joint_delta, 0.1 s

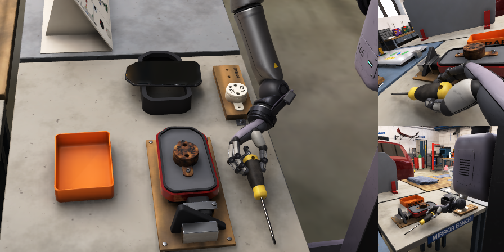R joints 80 41 30 121 114 -53 -153, 322 19 51, -5 91 -42, 100 5 0, 26, tips 12 18 104, 20 56 105, 5 56 105, -8 36 46. Torso joints 809. Base. Camera 665 871 969, -17 -73 -67, -98 18 6

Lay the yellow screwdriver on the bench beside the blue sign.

R461478507452481489523485t501522494i499489497m500491497r500500500
